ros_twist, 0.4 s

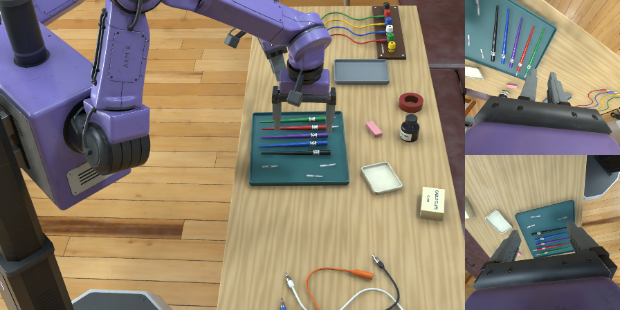R 439 -346 172, 0 3 -100, -70 71 2, 94. L 565 -137 137, 17 -12 -98, 46 89 -2, 24. Camera -335 -1138 1074, 45 60 -66, 77 -64 -6

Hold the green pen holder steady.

right_twist: {linear: {x: 0.170, y: 0.088, z: -0.020}, angular: {x: 0.04, y: -0.01, z: 1.39}}
right_gripper: {position: 0.045}
left_twist: {linear: {x: 0.018, y: -0.080, z: -0.142}, angular: {x: -0.06, y: -0.17, z: -0.41}}
left_gripper: {position: 0.019}
